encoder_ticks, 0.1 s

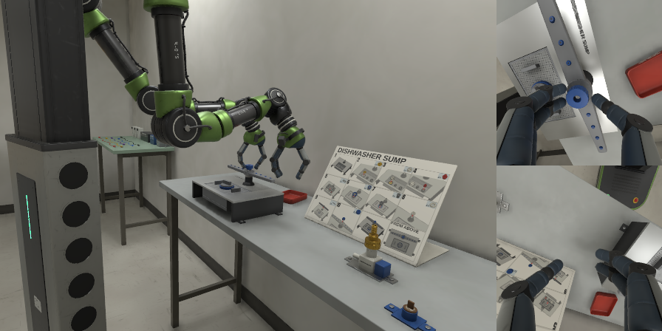R joints 11 -3 112 -35 -88 -121, 445 -360 193, 0 0 -100, -24 97 0, 48, tips 0 -33 145, 12 32 147, -12 32 147. L joints -30 28 66 7 -61 167, 591 -87 162, -9 8 -99, 74 -66 -12, 37, tips 0 27 145, 12 -27 146, -12 -27 147. Torso joints 832. Base. Camera -424 -869 413, 77 60 -19, 62 -78 4
2178,2008,3317,1645,1042,674,48,0,-33,145,12,32,147,-12,32,147,1703,2363,2798,2127,1354,3949,37,0,27,145,12,-27,146,-12,-27,147,832,0,0,2048

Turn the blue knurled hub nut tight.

2178,2008,3317,1645,1042,674,49,0,-33,145,12,32,147,-12,32,147,1702,2364,2796,2123,1353,3959,37,0,27,145,12,-27,146,-12,-27,147,832,0,0,2048
